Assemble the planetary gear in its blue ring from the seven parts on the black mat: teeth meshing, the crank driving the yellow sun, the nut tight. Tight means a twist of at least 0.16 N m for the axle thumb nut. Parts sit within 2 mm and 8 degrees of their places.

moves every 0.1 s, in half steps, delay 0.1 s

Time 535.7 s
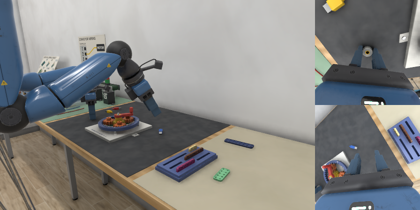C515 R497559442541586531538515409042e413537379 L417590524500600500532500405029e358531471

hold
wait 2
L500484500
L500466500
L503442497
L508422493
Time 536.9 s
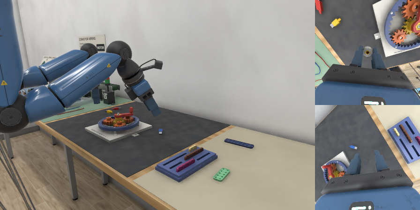C515 R497559442541586531538515409042e413537379 L430566513505600504519503402028e362530469

L577478425499522498500
L575490426495522504500
L573498427495522508500
L565510434497518510500
L553520447498514507500
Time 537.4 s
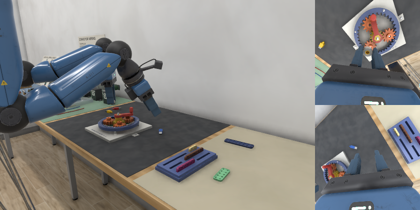C515 R497559442541586531538515409042e413537379 L451563493502600501497501400028e375525466

L530528470497510503500
L507530491
L498518501499500498500
hold
hold
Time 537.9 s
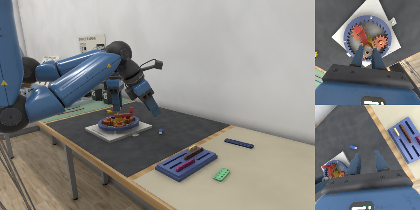C515 R497559442541586531538515409042e413537379 L456569488500600500492500400028e381522464

hold
hold
L499504498
L499508498
L497510499
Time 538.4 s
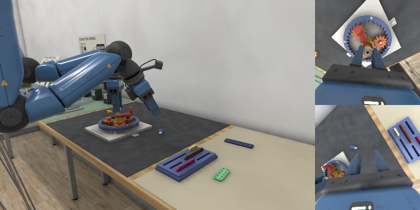C515 R497559442541586531538515409042e413537379 L456570487500600500492500400028e381522464

L498510501
L500510500
L500510500501500502500
hold
hold
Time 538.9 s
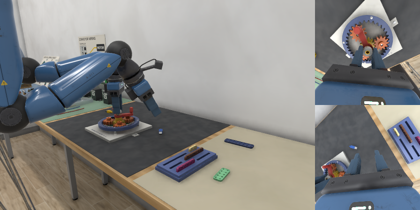C515 R497559442541586531538515409042e413537379 L456572488500600500492500400028e381522464

L497504499500544500500
L497504499500590500500
L497504499500606500500
L497504499500608500500
L497504499501608502500
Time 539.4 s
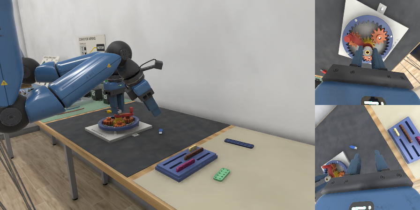C515 R497559442541586531538515409042e413537379 L456572488500600500435500424028e380522464

L497504499501608502500
L497504499498608501500
L497504499498608501500
L497504499501608502500
L497504499501608502500
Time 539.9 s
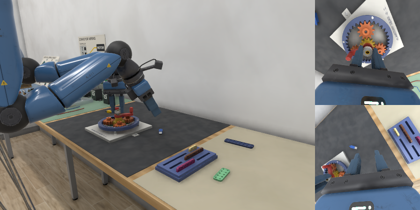C515 R497559442541586531538515409042e413537379 L456572488500600500401500515028e380522464

L497504499499608503500
L498504501499608503500
L497504499501608502500
L497504499501608502500
L497504499499608503500
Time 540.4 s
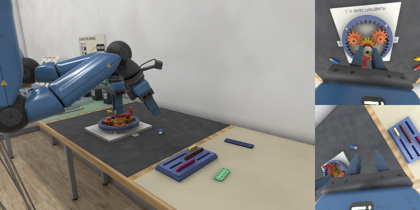C515 R497559442541586531538515409042e413537379 L456572488500600501461500592028e380522464

L497504499501608502500
L497504499500608500500
L499504498498610501500
L497504499501608502500
L497504499500608500500
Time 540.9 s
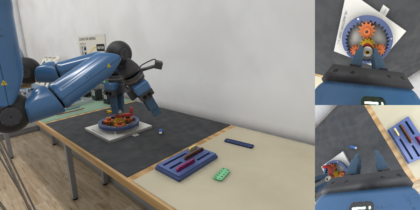C515 R497559442541586531538515409042e413537379 L456572488500600500558500581028e381522464

L497504499499608503500
L497504499501608502500
L497504499500608500500
L497504499499608503500
L497504499499608503500
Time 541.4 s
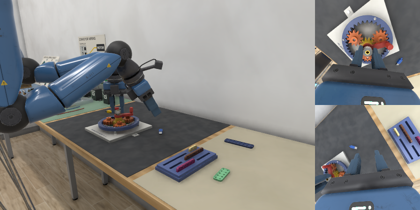C515 R497559442541586531538515409042e413537379 L456572488500600501600500494028e380522464

L497504499498608501500
L497504499500608500500
L497504499501600502510
L497504499501564502507
hold
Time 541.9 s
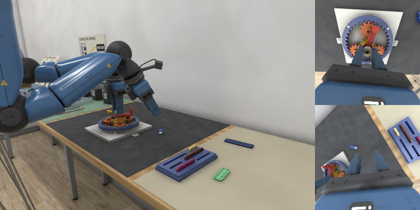C515 R497559442541586531538515409042e413537379 L456572488500600501553501415028e380522464

hold
hold
hold
L500500500500494500500
L500498500500454500500
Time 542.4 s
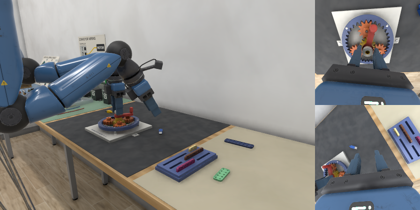C515 R497559442541586531538515409042e413537379 L456573487500600501550501413035e380522464

L500498500500412500500
L500498500500394500500
L500500500500390500500
L500500500500390500500
L500498500502390499500
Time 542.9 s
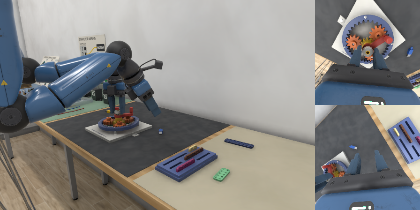C515 R497559442541586531538515409042e413537379 L456573487499600500598501481035e381522464

L500498500502392499500
L500500500500392500500
L500500500500390500500
L500498500500390500500
L500498500500390500500
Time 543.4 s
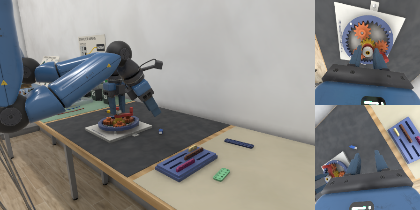C515 R497559442541586531538515409042e413537379 L456573487499600500566500576035e381522464

L500498500502390499500
L500500500502390499500
L500500500500390500500
L498500501500390500500
L500498500500390500500
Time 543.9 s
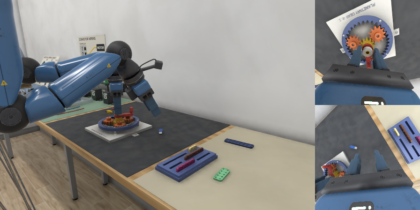C515 R497559442541586531538515409042e413537379 L456572488499600500467499594035e381522464

L499498498499392498500
L500498500502390499500
L500500500500390500500
L500500500500390500500
L498500501500390500500
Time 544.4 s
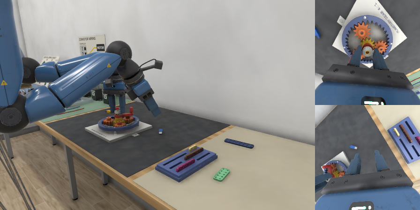C515 R497559442541586531538515409042e413537379 L456572487499600500402499519035e381522464

L500498500502392499500
L500498500502392499500
L499498498500390500500
L499500498500390500500
L500500500502390499500
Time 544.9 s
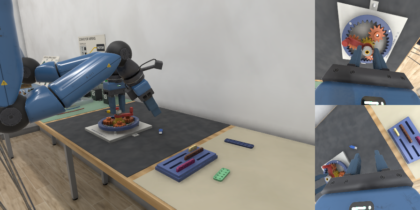C515 R497559442541586531538515409042e413537379 L456572487499600500434499425035e381522464

L500498500502390499500
L500498500499398498500
L500500500499436498500
L500500500500478500500
hold
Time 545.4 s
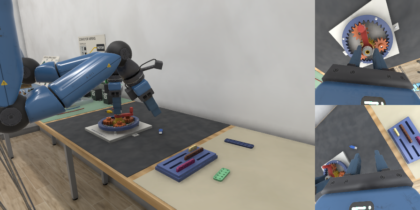C515 R497559442541586531538515409042e413537379 L456572487500600500509500400035e380522464

L500500500500500500488
hold
hold
hold
hold
hold
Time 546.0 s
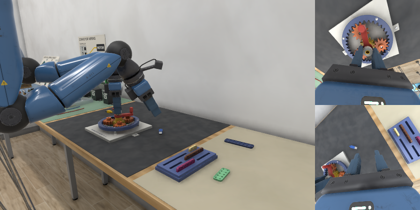C515 R497559442541586531538515409042e413537379 L456572488500600500509500400028e381522464

L499498498500502500494
hold
L499498498500500500500
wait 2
L500498500500546500500
L500500500500592500500
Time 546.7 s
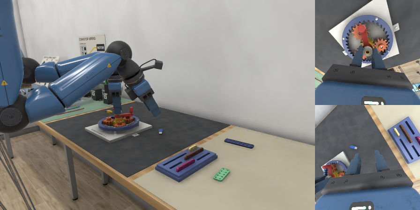C515 R497559442541586531538515409042e413537379 L456572488500600500504500400028e380522464

L500500500500608500500
L499500498500610500500
L499500498500610500500
L499500498500610500500
L499500498500610500500
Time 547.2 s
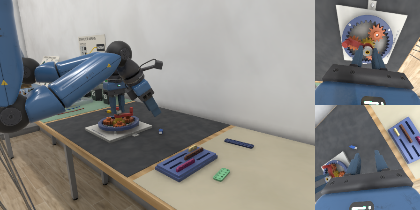C515 R497559442541586531538515409042e413537379 L456572488500600500417500445028e380522464

L499500498500610500500
L497500499501610502500
L497500499501610502500
L497500499498610501500
L497500499498610501500
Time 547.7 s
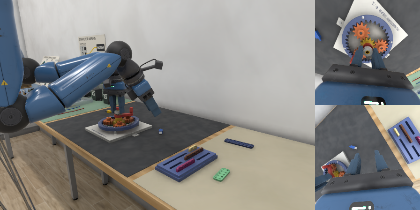C515 R497559442541586531538515409042e413537379 L456572488500600501411500545028e380522464

L497500499501610502500
L497500499501610502500
L497500499499610503500
L497500499501610502500
L497500499500610500500
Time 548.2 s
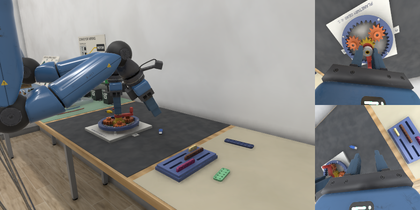C515 R497559442541586531538515409042e413537379 L456572488500600500494500600028e381522464

L497500499500610500500
L497500499501610502500
L497500499501610502500
L497500499501610502500
L497500499499610503500
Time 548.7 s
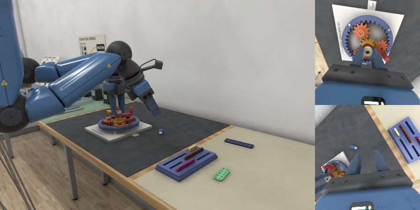C515 R497559442541586531538515409042e413537379 L456572487500600501584500555028e380522464

L498500501498608501500
L498500501498608501500
L498500501501610502500
L497500499500610500500
L497500499500610500500
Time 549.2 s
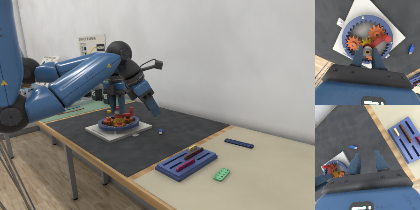C515 R497559442541586531538515409042e413537379 L456572487500600500590500456028e380522464

L497500499501602502510
L497500499501564502507
hold
hold
L500498500
